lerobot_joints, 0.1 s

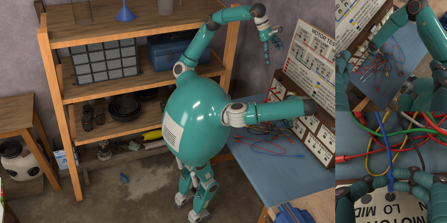R joints 106 64 -114 103 87 -47 -15, 512 -233 55, 23 3 -97, 22 97 8, 5, tips 0 -12 129, 12 10 130, -12 10 130. L joints 159 31 -75 65 -46 85 -79, 283 -174 612, 26 -46 -85, -93 -34 -11, 126, tips 0 75 145, 12 -74 147, -12 -74 147. Torso joints 476. Base. Camera -852 -961 1350, 41 63 -66, 84 -54 0
{"right_j1.pos": 105.7, "right_j2.pos": 63.5, "right_j3.pos": -113.9, "right_j4.pos": 103.1, "right_j5.pos": 87.1, "right_j6.pos": -47.5, "right_j7.pos": -14.6, "right_grip.pos": 4, "right_thumb_x.pos": 0.0, "right_thumb_y.pos": -11.9, "right_thumb_z.pos": 129.0, "right_index_x.pos": 11.5, "right_index_y.pos": 10.0, "right_index_z.pos": 129.8, "right_middle_x.pos": -11.5, "right_middle_y.pos": 10.3, "right_middle_z.pos": 130.3, "left_j1.pos": 159.1, "left_j2.pos": 31.4, "left_j3.pos": -75.2, "left_j4.pos": 65.1, "left_j5.pos": -46.3, "left_j6.pos": 85.0, "left_j7.pos": -78.9, "left_grip.pos": 100, "left_thumb_x.pos": 0.0, "left_thumb_y.pos": 75.1, "left_thumb_z.pos": 145.4, "left_index_x.pos": 11.5, "left_index_y.pos": -74.1, "left_index_z.pos": 146.5, "left_middle_x.pos": -11.5, "left_middle_y.pos": -74.1, "left_middle_z.pos": 146.5, "t1.pos": 476.2, "forward.pos": 0.0, "left.pos": 0.0, "turn_left.pos": 0.0}

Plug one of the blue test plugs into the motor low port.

{"right_j1.pos": 105.5, "right_j2.pos": 63.1, "right_j3.pos": -113.9, "right_j4.pos": 102.2, "right_j5.pos": 87.7, "right_j6.pos": -47.8, "right_j7.pos": -15.9, "right_grip.pos": 0, "right_thumb_x.pos": 0.0, "right_thumb_y.pos": -1.9, "right_thumb_z.pos": 122.9, "right_index_x.pos": 11.5, "right_index_y.pos": 1.0, "right_index_z.pos": 124.8, "right_middle_x.pos": -11.5, "right_middle_y.pos": 1.3, "right_middle_z.pos": 125.3, "left_j1.pos": 159.0, "left_j2.pos": 31.4, "left_j3.pos": -75.2, "left_j4.pos": 65.1, "left_j5.pos": -46.3, "left_j6.pos": 85.0, "left_j7.pos": -78.9, "left_grip.pos": 100, "left_thumb_x.pos": 0.0, "left_thumb_y.pos": 75.1, "left_thumb_z.pos": 145.4, "left_index_x.pos": 11.5, "left_index_y.pos": -74.1, "left_index_z.pos": 146.5, "left_middle_x.pos": -11.5, "left_middle_y.pos": -74.1, "left_middle_z.pos": 146.5, "t1.pos": 476.2, "forward.pos": 0.0, "left.pos": 0.0, "turn_left.pos": 0.0}
